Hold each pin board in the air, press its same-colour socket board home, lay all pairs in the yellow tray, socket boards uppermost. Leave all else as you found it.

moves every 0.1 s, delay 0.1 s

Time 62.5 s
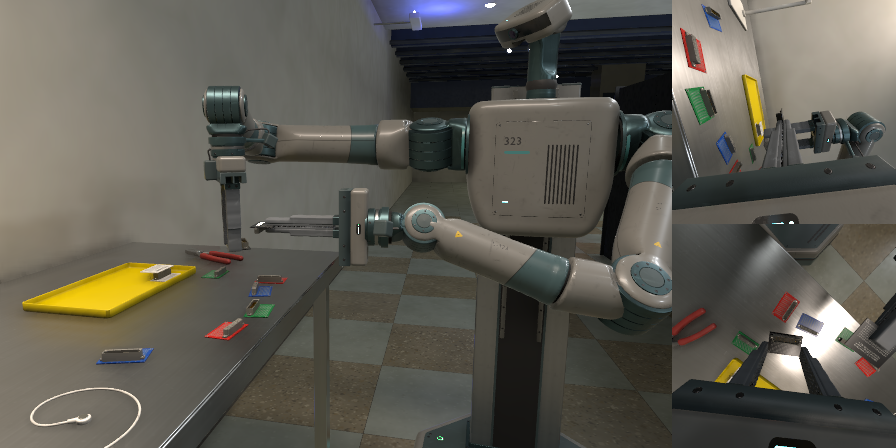C510 R450551471501600500526500404059e452501554 L470537452401500512500400500001e617560426

R520484461499526501500 L502499501500500500500
R527489476499515501500
R529494489
R525496495
R518498498
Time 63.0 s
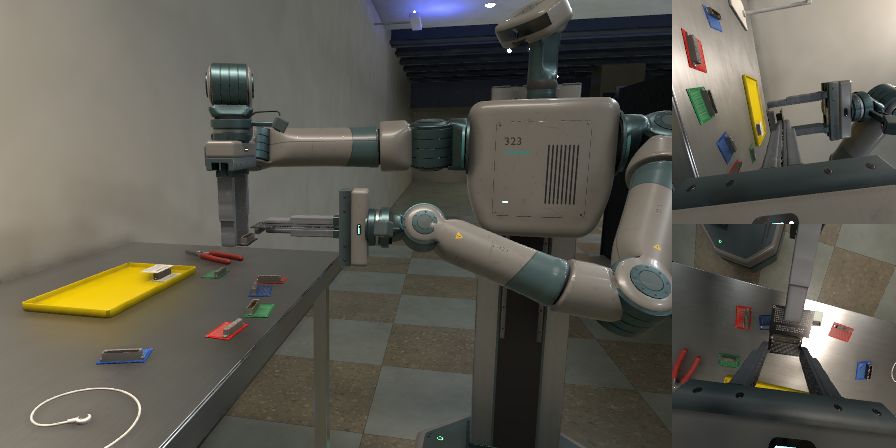C510 R457545454500600500489500401059e450503535 L471537452401500512500400500001e617561427

R511498499
R506499500
hold
hold
hold
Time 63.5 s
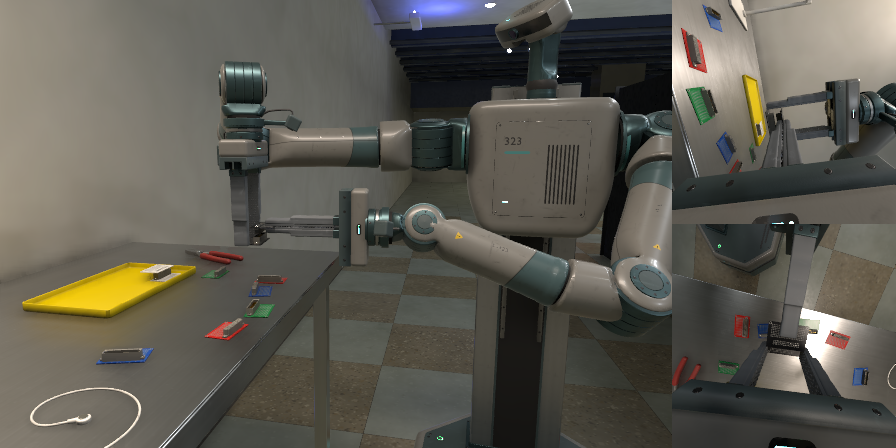C510 R462545454500600500489500401059e450504533 L470537452401500512500400500001e617561427

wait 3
L501499500
L501500500
L501501501
L501502501
L501503501
L501503501
L502502501
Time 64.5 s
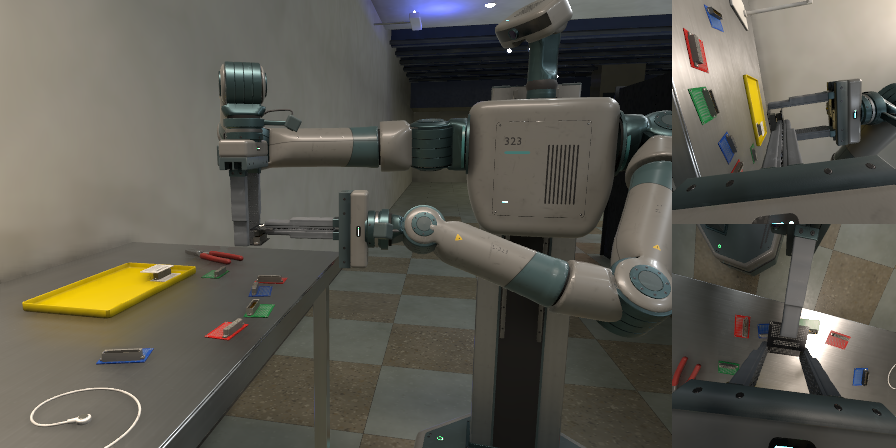C510 R462545454500600500489500401059e450504533 L470538452401500512500400500001e617562427

hold
hold
hold
L503500500
hold
L504500500
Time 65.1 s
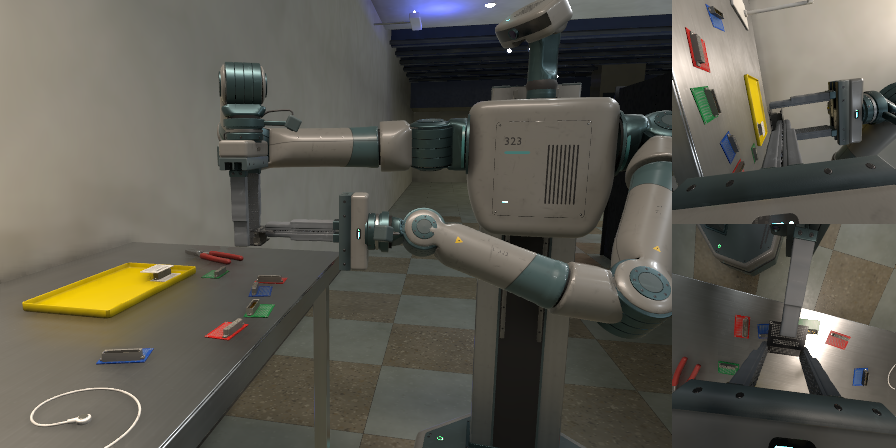C510 R462545453500600500489500401059e450504533 L471539452401500512500400500001e618562428

hold
hold
L502501501
L501501501
L500501501
hold
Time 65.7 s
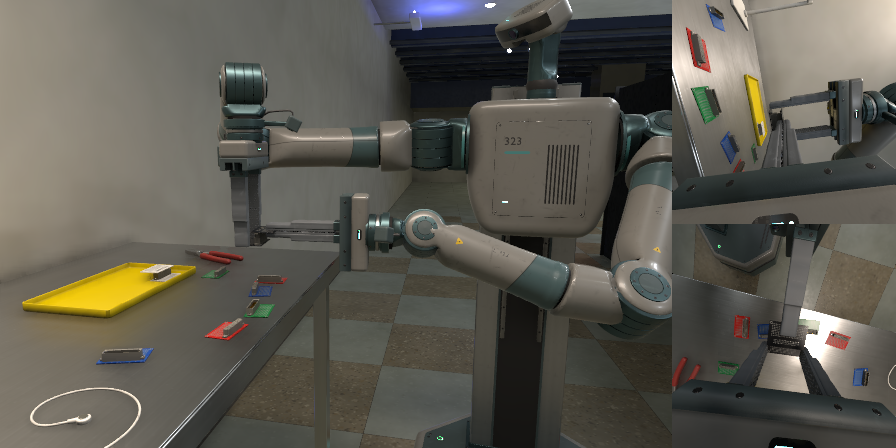C510 R462545454500600500489500401059e450504533 L471539452401499512501400500001e618563428

hold
L501499500
L502497500500500499519
hold
hold
hold
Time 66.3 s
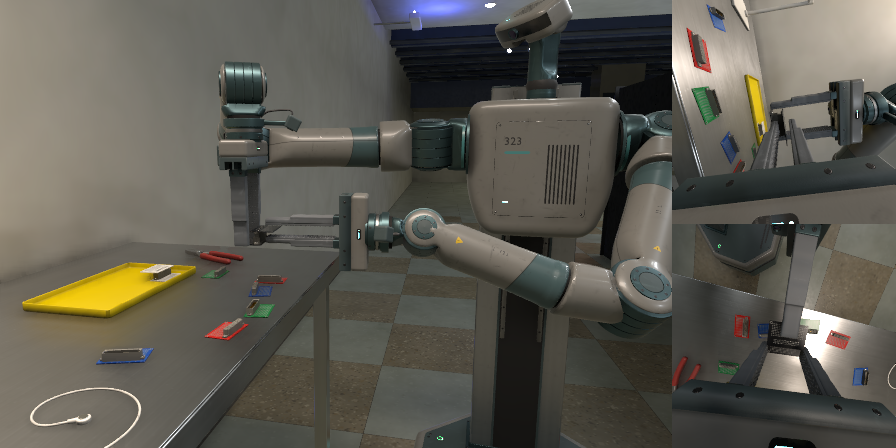C510 R462545454500600500489500401059e450504533 L471539452401500512500400500019e618562427

hold
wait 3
L502498501500500500521
hold
hold
L501499501
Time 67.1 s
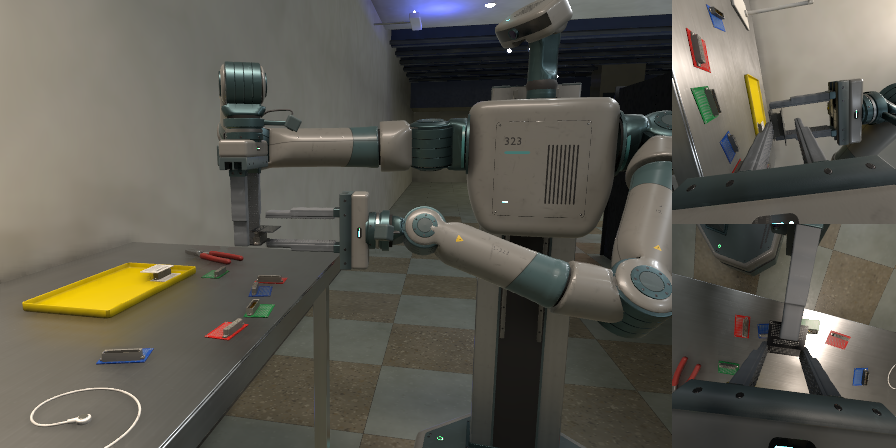C510 R462545454500600500489500401059e450504533 L471539452401500512500400500040e618562427

L500501501
L500505501
L497507501
L493506502
L490503503
L489501502
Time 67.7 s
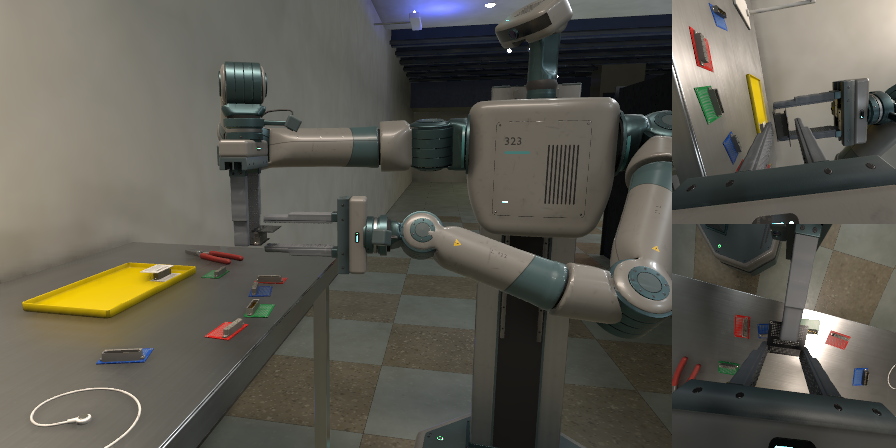C510 R462545454500600500489500401059e450504533 L469541452401500512500400500040e617562428

L491499502500500500493
hold
L498499501500500500466
L500501500
hold
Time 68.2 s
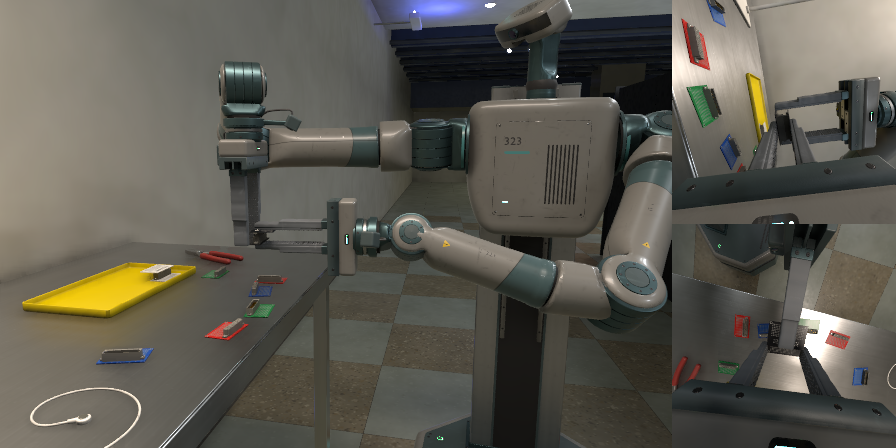C510 R462545454500600500489500401059e450503533 L465542453401501512499400500020e614561429

hold
L501499501
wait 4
R502499501500500500510
R502499501500500500504
hold
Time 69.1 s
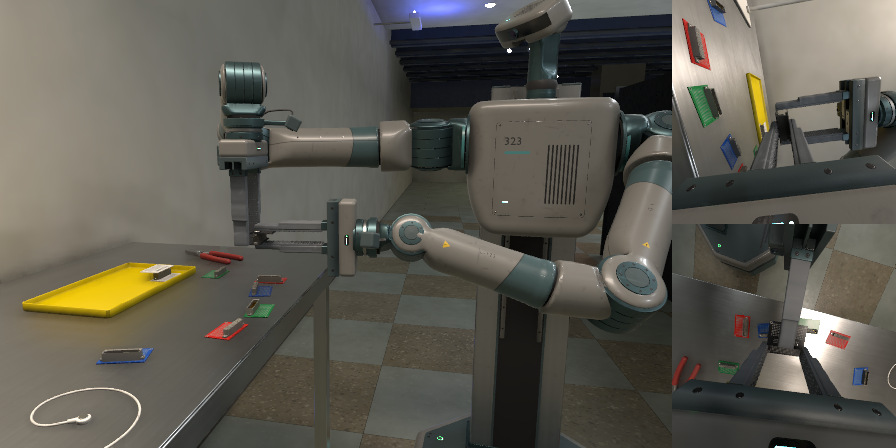C510 R462545454500600500489500401069e450504533 L465542453401501512499400500020e614561429

hold
R501499500
R500501500
R500502500
R500502500
hold
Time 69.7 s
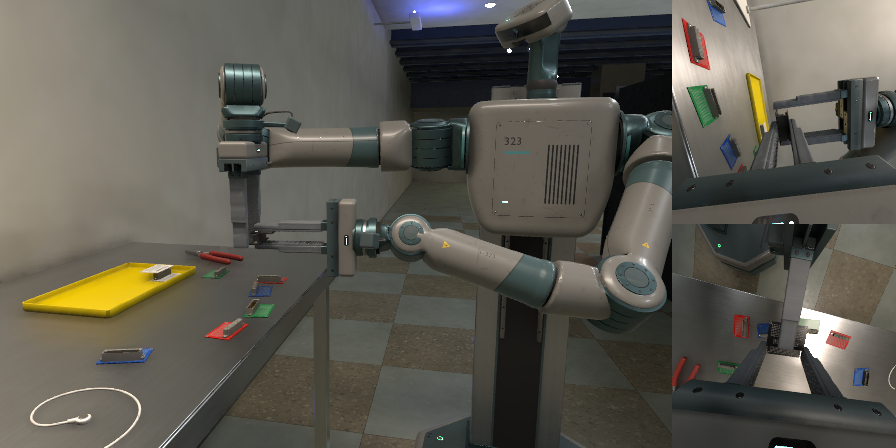C510 R462546453500600500489500401063e450504533 L465542453401500512500400500020e614561430

hold
R502499501500500500484
hold
hold
hold
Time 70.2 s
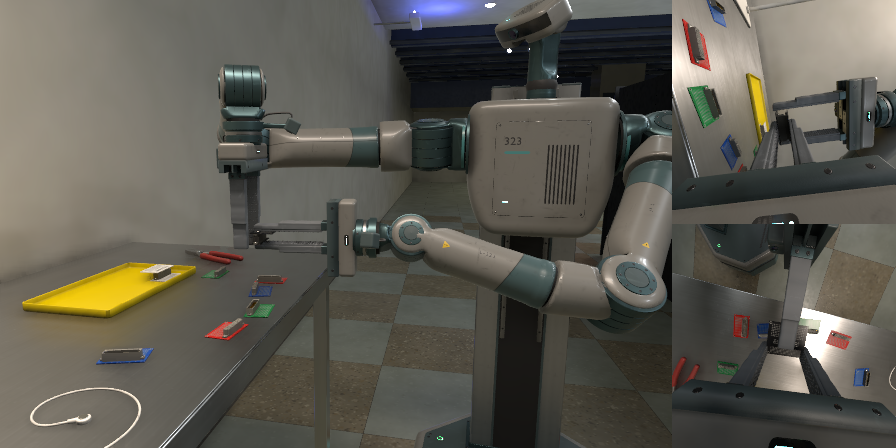C510 R461546453500600500489500401059e450504534 L465542453401501512499400500020e614561429

hold
L501501501
L501504501
L501506501
L501508501
hold
L501506501
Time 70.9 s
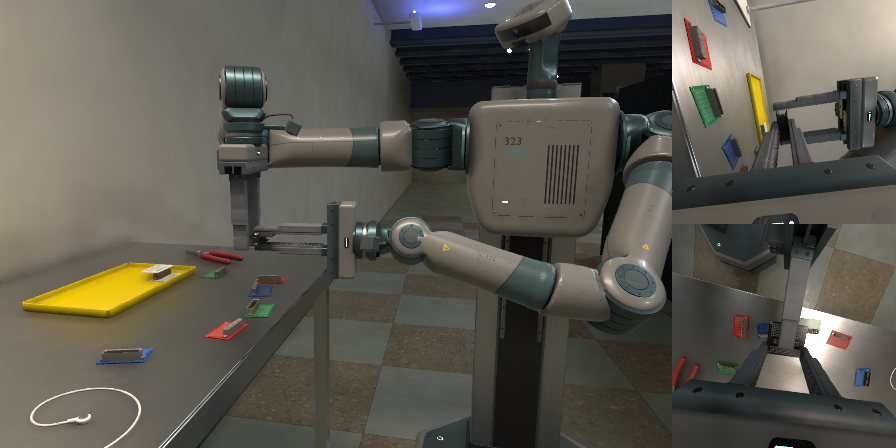C510 R461547454499600500489500401059e450504534 L465543453401500512500400500017e614562430

L501502500
L501497501
L501494501
hold
L501497501500500500500
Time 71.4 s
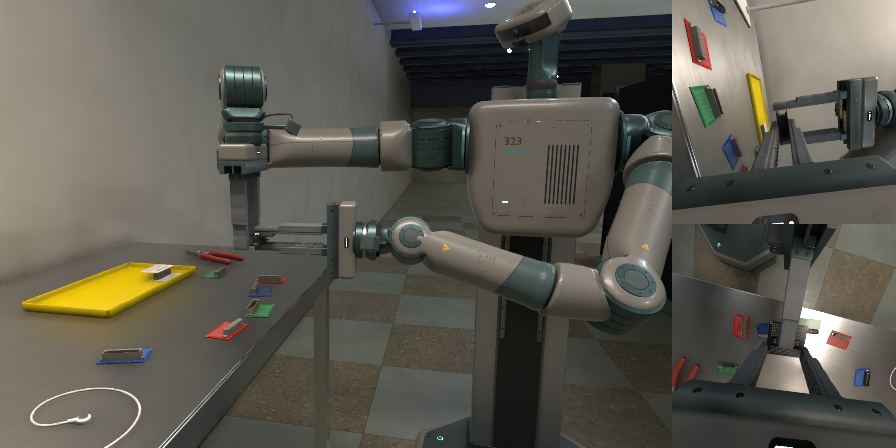C510 R461546453500600500489500401059e450504533 L465543453401500512500400500017e614562430

hold
hold
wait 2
L501498501500500500511
hold
hold
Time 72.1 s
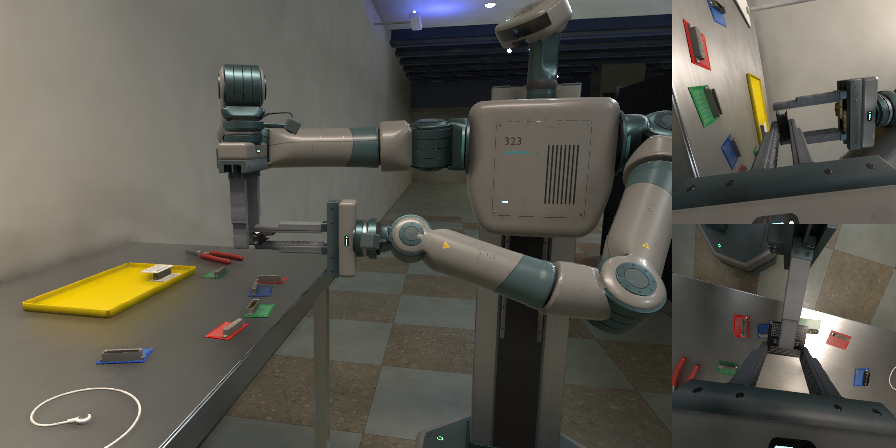C510 R462546453500600500489500401059e450504533 L465542453401500512500400500029e614561430

hold
L504499500
L509499500
L514499499
L516497499
L513495499
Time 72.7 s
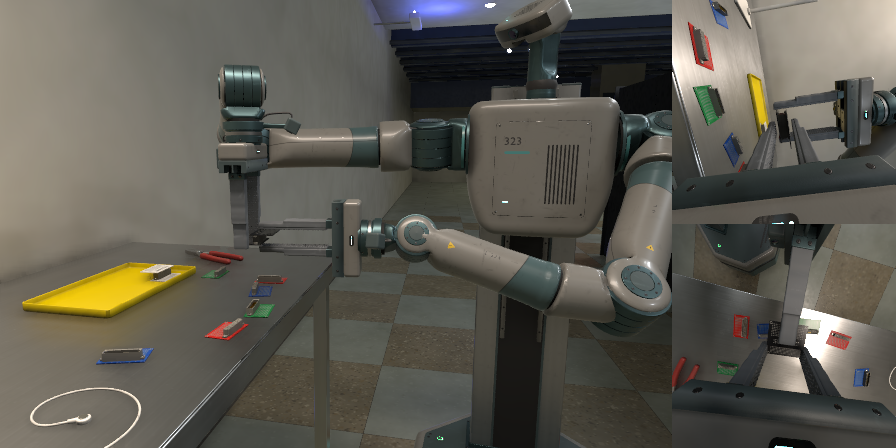C510 R462546453500600500489500401059e450504533 L468542453401501512499400500028e616562429

L509493500
L504494500
L502495501
hold
hold
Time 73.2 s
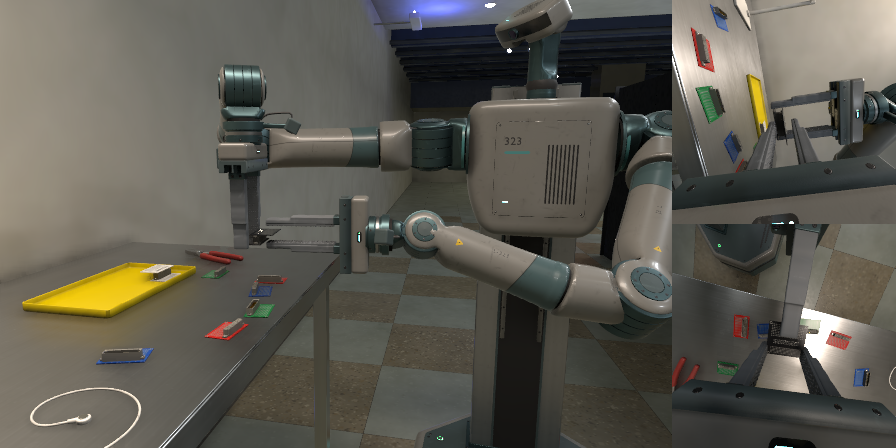C510 R461546453500600500489500401059e450504534 L471541452401501512499400500028e618562427

L501498501500500501494
hold
L501498501
hold
L502498501500500500477
hold
